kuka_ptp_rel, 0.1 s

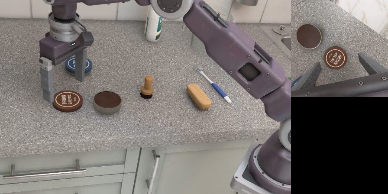R joints -10 55 6 56 -5 70 15, 639 64 976, 0 0 -100, 0 100 0, 102. Camera 148 602 1526, 35 -71 -61, -84 -53 13

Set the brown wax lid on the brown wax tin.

PTP_REL {A1 0.47, A2 0.32, A3 -0.01, A4 0.10, A5 -0.02, A6 -0.42, A7 -0.46}
